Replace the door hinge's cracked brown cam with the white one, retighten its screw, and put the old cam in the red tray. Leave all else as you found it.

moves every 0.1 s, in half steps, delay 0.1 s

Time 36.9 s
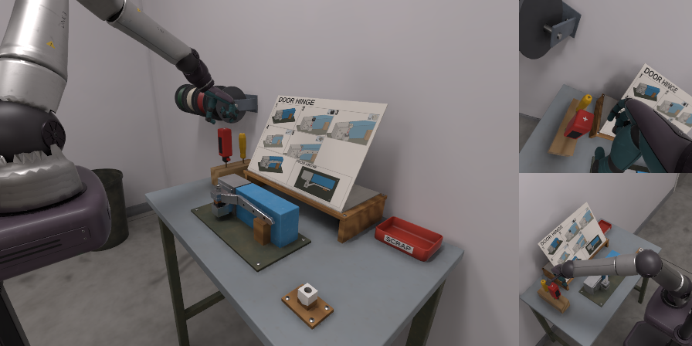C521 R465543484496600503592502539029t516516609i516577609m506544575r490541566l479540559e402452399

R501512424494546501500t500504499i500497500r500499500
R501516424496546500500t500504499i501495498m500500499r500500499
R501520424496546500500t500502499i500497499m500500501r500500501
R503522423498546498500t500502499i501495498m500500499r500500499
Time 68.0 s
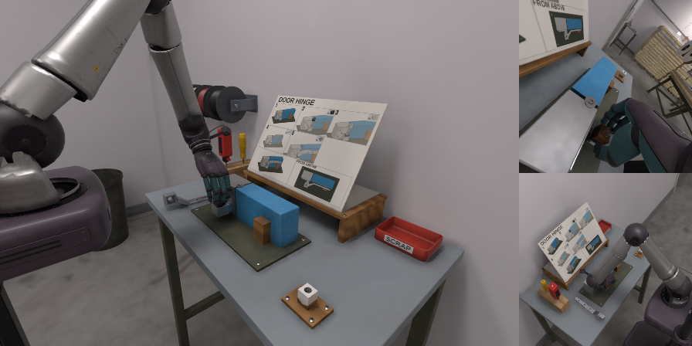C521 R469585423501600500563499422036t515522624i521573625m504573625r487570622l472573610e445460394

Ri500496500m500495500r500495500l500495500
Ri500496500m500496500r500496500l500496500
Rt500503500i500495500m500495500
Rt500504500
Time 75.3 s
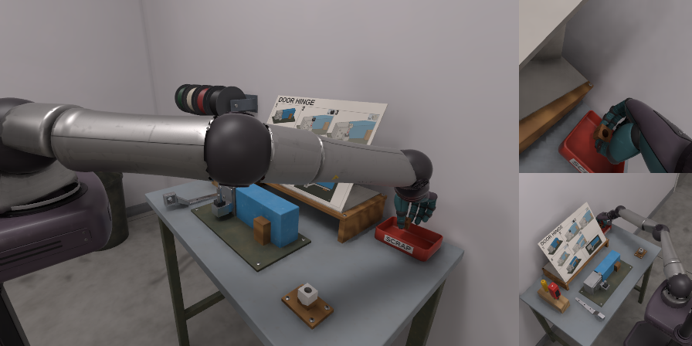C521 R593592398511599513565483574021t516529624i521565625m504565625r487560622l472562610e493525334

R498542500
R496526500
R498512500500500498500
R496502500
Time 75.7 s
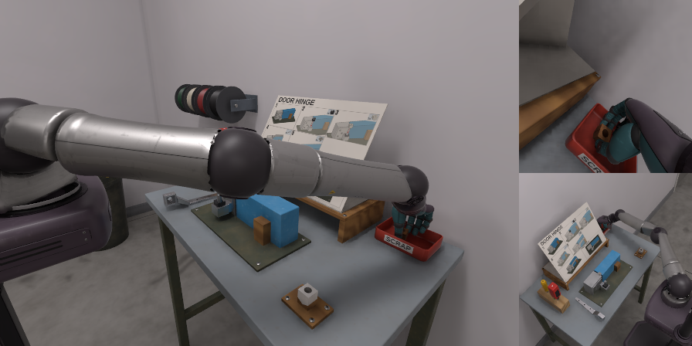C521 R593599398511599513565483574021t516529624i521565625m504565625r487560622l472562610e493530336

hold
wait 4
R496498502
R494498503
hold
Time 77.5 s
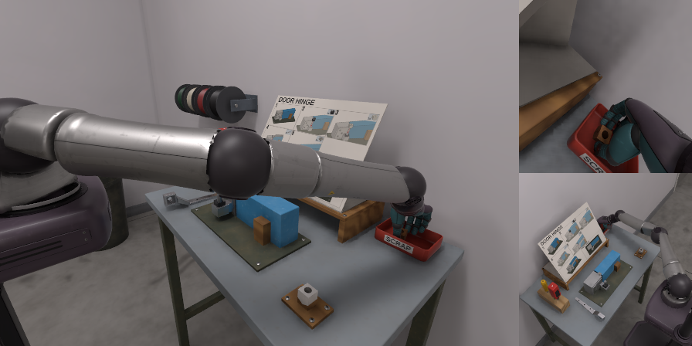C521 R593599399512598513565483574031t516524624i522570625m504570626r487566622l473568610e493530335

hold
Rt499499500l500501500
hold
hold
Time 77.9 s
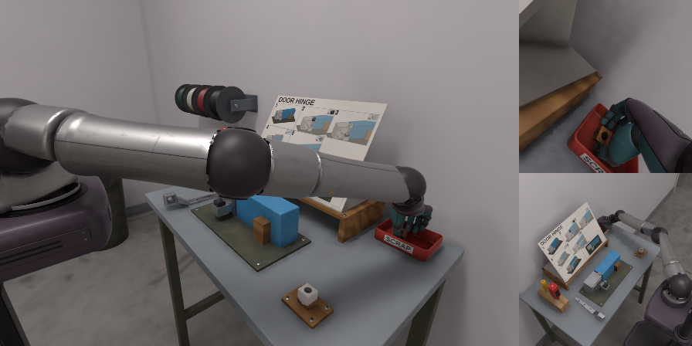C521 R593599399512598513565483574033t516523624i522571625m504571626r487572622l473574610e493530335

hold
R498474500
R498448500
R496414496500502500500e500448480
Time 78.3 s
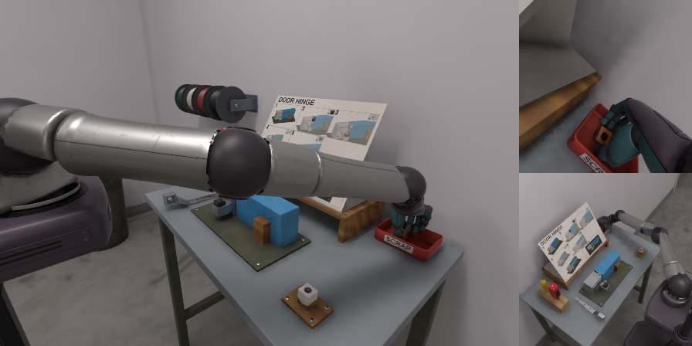C521 R593599399512598513565483574034t515522624i522571625m504571626r487572622l473574610e493530335

R491396493498506502500t500496500i499504500m500504500r500504500l500504500e496428476
R480406482495516507500e489410469
R469430471489526509500e486396473
R460460459485534511500e482394480
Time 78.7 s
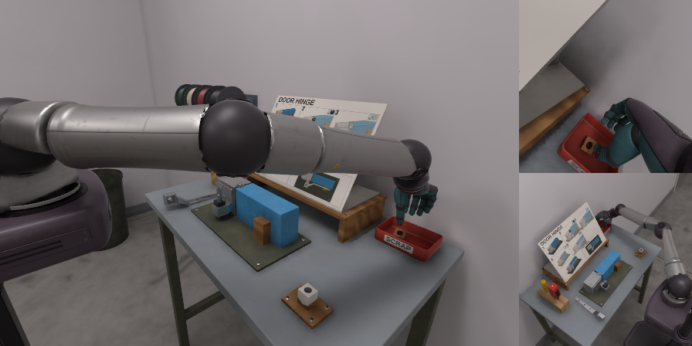C521 R592584398511599512567484572040t515519624i521574626m504574626r487575622l473577610e492519331

R456476454485540513500
R455484450483542514500
R455488448483542516500
R455488448483542516500
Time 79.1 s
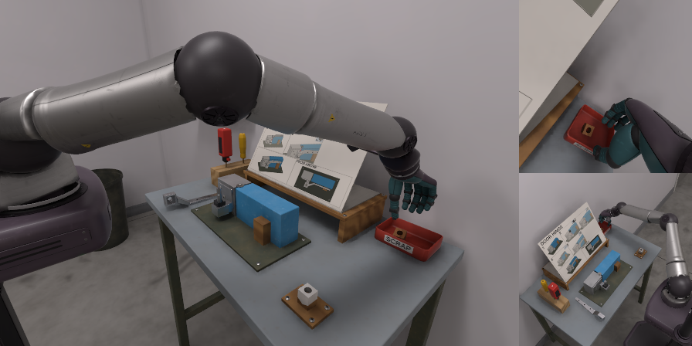C521 R585579390505600502582495557042t515518624i521575625m504575626r487576622l473578610e489501328

R455488450483542516500
R455488450483542514500
R455488450483544514500
R453488448485544511500
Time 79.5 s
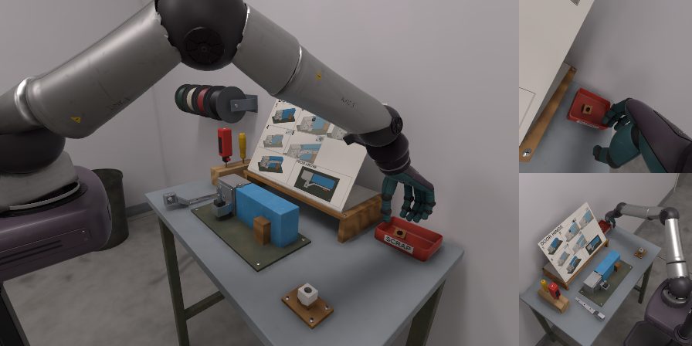C521 R578577381496600492593507536042t515518624i521575625m504575626r487576622l473578610e485486334

R451488448487544511500e475450530
R445490449489544507500e472450525
R439492449490546505500
R431496450494546501500
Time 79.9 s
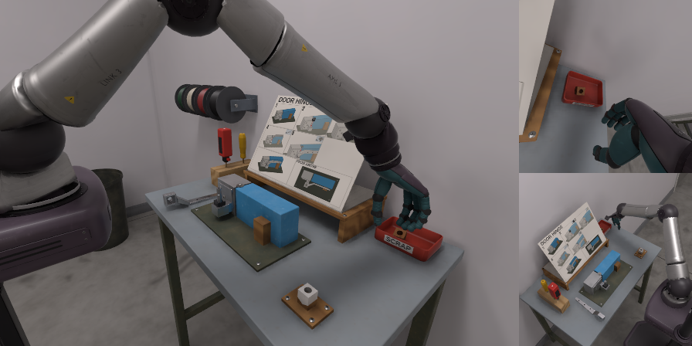C521 R570576372487598487598515511042t515518624i521575625m504575626r487576622l473578610e480477339

R427498452498546496500
R423498453501546492500
R422500457503546490500
R422500455503546490500e455452532
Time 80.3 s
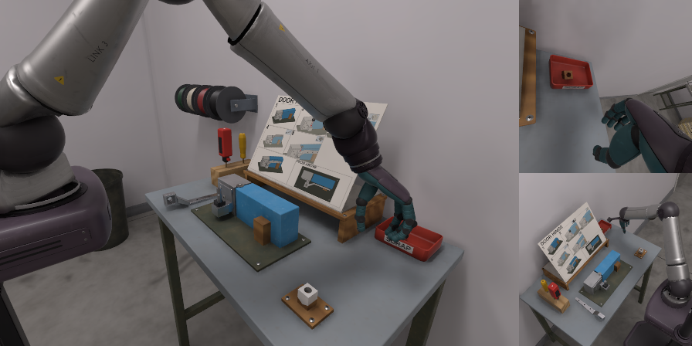C521 R558576364485598489598513484042t515518624i521575625m504575626r487576622l473578610e473467344

R422502457503546490500e457458532
R422500455503546490500e459462532
R420500457503546488500e461464534
R420500457503546488500
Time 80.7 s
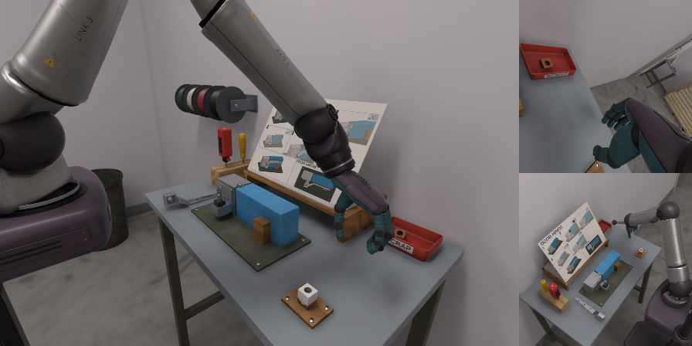C521 R546576357489599494591508459042t515518624i521575625m504575626r487576622l473578610e466459349

R420502457503546488500
R422502457503546490500
R424504459503544490500
R434514464503538492500
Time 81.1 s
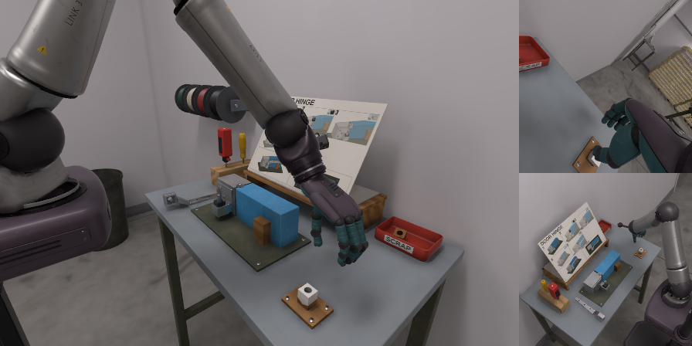C521 R533576350495600498577503437042t515518624i521575625m504575626r487576622l473578610e459454355

R447530471501530492500
R468544481
R483552491500508498500e530528517
R492540497e527522508
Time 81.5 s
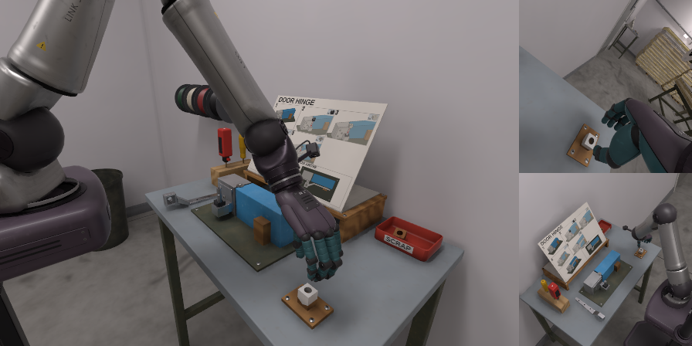C521 R524580345500600500564500423042t515518624i521575625m504575626r487576622l473578610e458453359

Re514514503
hold
hold
hold
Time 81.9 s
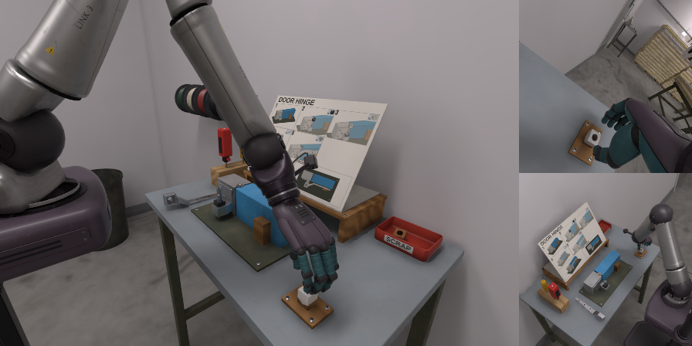C521 R523585345500600500563500423042t515518624i521575625m504575626r487576622l473578610e461456360

hold
hold
hold
R502500498
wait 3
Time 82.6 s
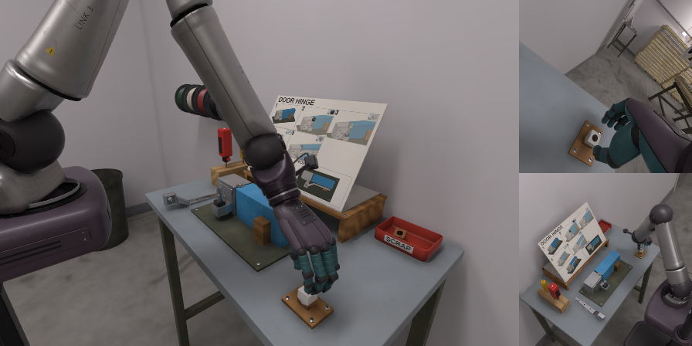C521 R524586344500600500563500423042t515518624i521575625m504575626r487576622l473578610e461456360

hold
R496512498
R494526499500502500500
R494540499
R496546500
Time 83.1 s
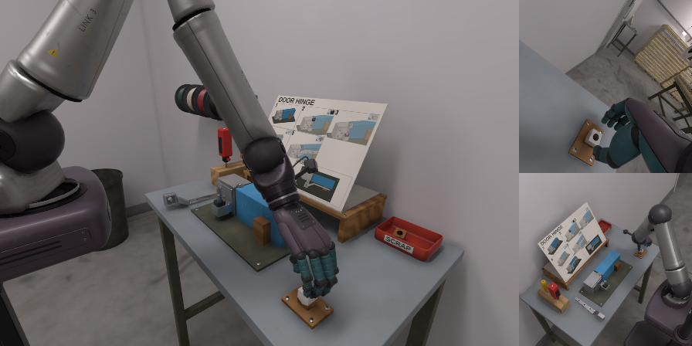C521 R523588344500600500563500422042t515518624i521575625m504575626r487576622l473578610e462458361

R498544500
R498538498
R498526500
hold
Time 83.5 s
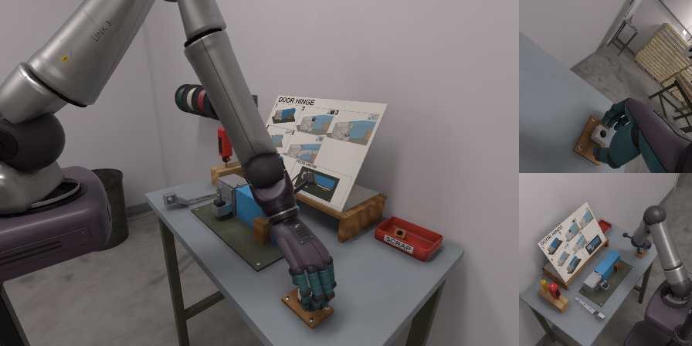C521 R523595344500600500563500422042t515518624i521575625m504575626r487576622l473578610e467463364

hold
Rt500507500i500494500m500494500r500494500l500496500
Rt500504500i500499500m500499500l500493500
Rt501508499i500496499m500498499r500494500l500493500
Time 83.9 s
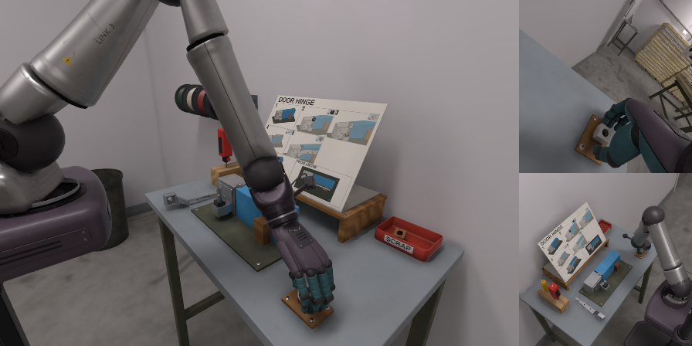C521 R523596345500600500563500422036t515521625i521572626m504572626r487573622l473576610e468464365

Rt500505500i500494500m500494500r500495500
Ri500495500m500495500r500495500l500495500
Rt500503500i500496500m500495500
Rt500501500m500499500
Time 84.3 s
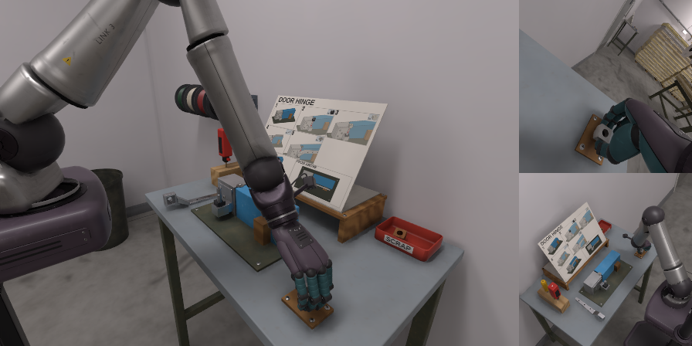C521 R523596344500600500563500422025t515527624i521567625m504568625r487566622l473569610e468464365

Rt500506498i500496499m500498499r500497500l500496500
Rt501511497i500494499m500497499
Rt501513496i500493498
Rt501512497i500492498m500496499r500498500
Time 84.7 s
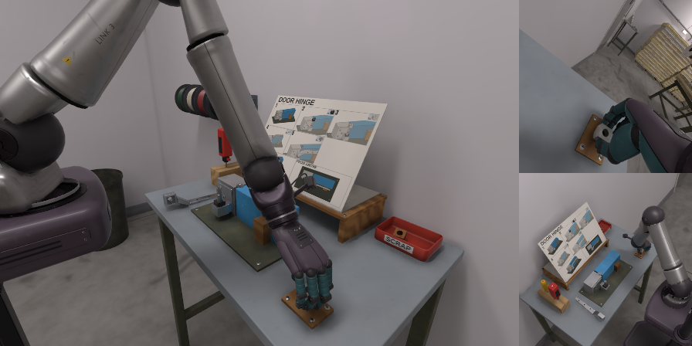C521 R523596345500600500563500422022t515529624i521566625m504567625r487563622l473564610e468464365

Rl500499500
hold
hold
R500486498
R500474498
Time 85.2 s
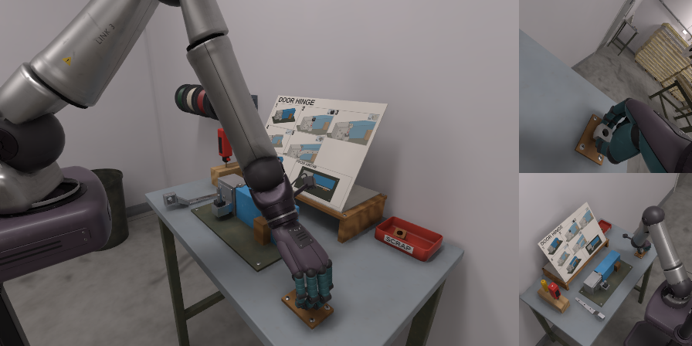C521 R523596345500600500563500422022t515530624i521566625m504567625r487561622l473563610e468464365

R498460500
R494452505500498500500
R489434513
R482416520e439442471
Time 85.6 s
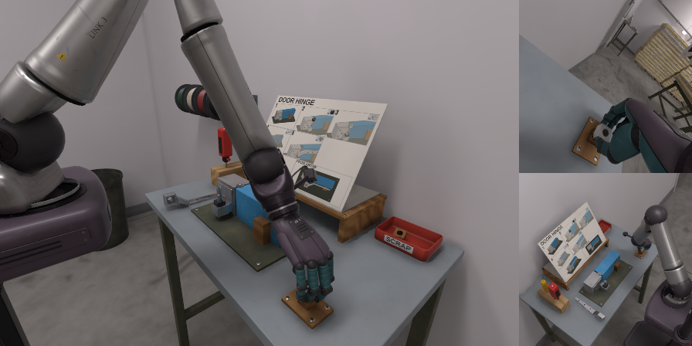C521 R523591345500600500563500422022t515530624i521566625m504567625r487561622l473563610e465460364

R473398533e421434471
R462394546e411436474
R450410567e415448490
R437434586e428462504
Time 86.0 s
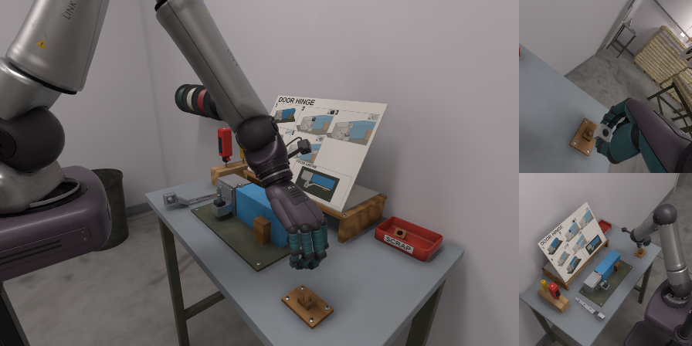C521 R519576349500600500563500423022t515530624i521566625m504567625r487561622l473563610e453450359

R429464601e447476517
R426482609
R424494611
R422498611
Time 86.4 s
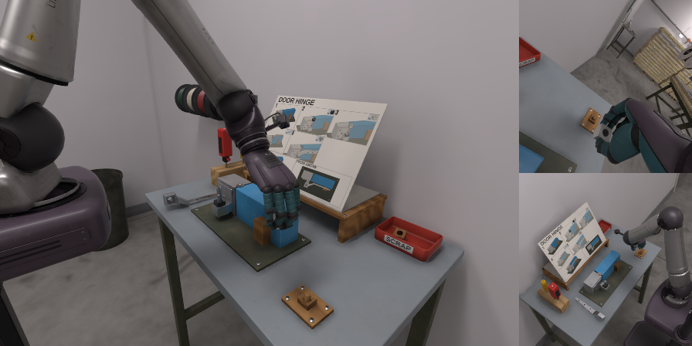C521 R509568365500600500563500422021t515530624i521566625m504567625r487561622l473563610e442445361

R422498610
R422498610
R424498611e493506537
R424498611e498510540
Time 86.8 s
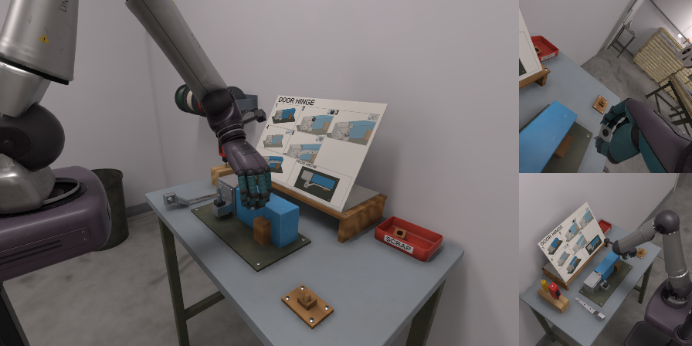C521 R496567384500600500563500423021t515530624i521566625m504567625r487561622l473563610e438444367

R424498611e500512544
R424498611e498516548
R424498609e499518550
R425500607e499522552
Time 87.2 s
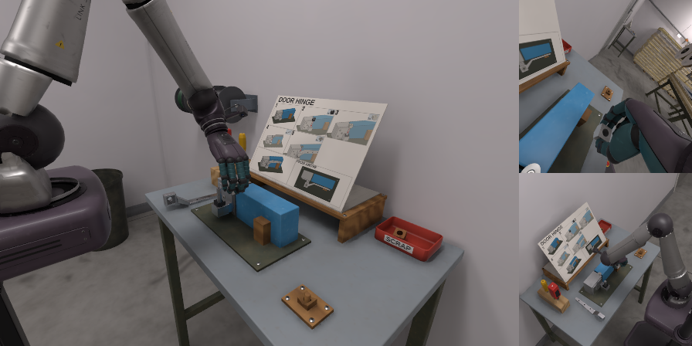C521 R483567403500600500563500422021t515530624i521566625m504567625r487561622l473563610e438446374

R432500594500502500500
R445506577
R462518550
R480528526
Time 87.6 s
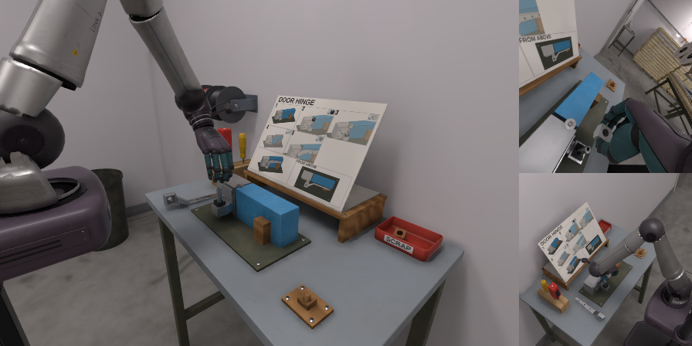C521 R471567420500600499563499422021t515530624i521566625m504567625r487561622l473563610e438450383

R493526507
hold
R500504498
hold
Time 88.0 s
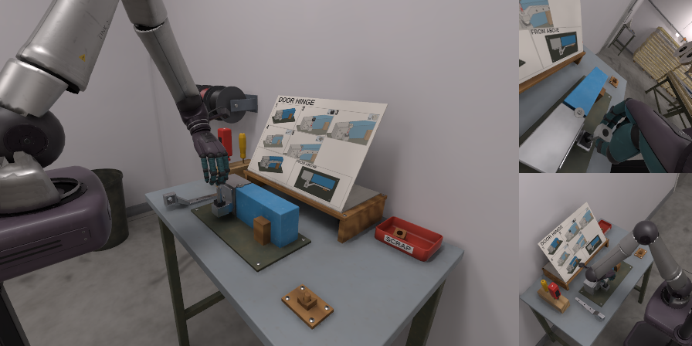C521 R469571423500600499562499422021t515530624i521566625m504567625r487561622l473563610e439452387

hold
R500504498500500498500
R500510498498500498500
R500516498
R500518498498500498500t501511497m500495498
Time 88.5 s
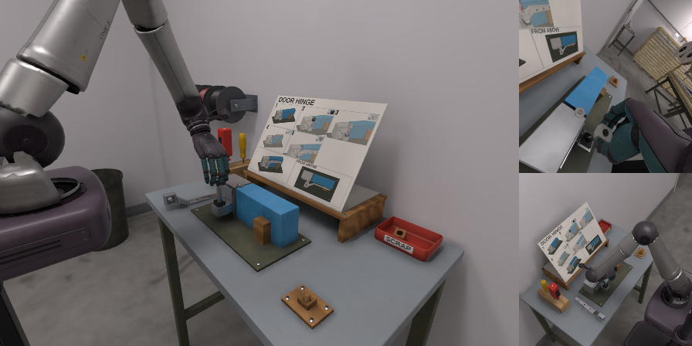C521 R469572423501600499562499422021t515530624i521566625m504567625r487561622l473563610e439453388

R500520498
R500518498
R500512496
R500506496
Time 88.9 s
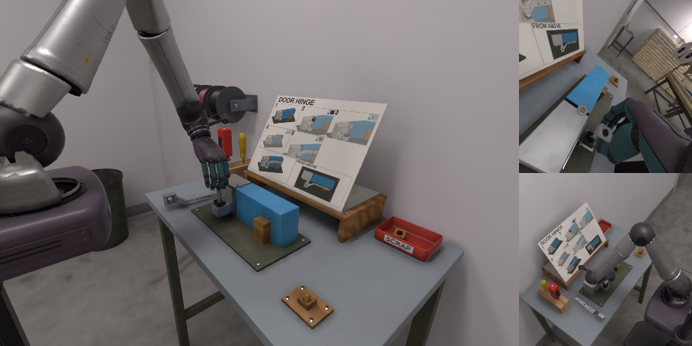C521 R469575423502600498562497422021t515530624i521566625m504566625r487561622l473563610e440455391

hold
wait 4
R502498496
hold
hold
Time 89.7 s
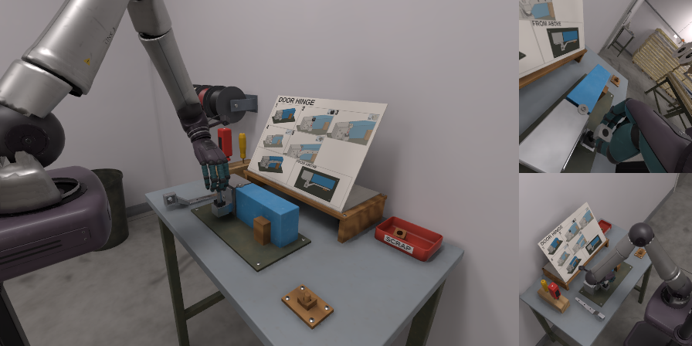C521 R469576423502600498562497422021t515530624i521566625m504566625r487561622l473563610e440455391

R500514496
R500528496502500498500
R498538496e516522521
R498540496
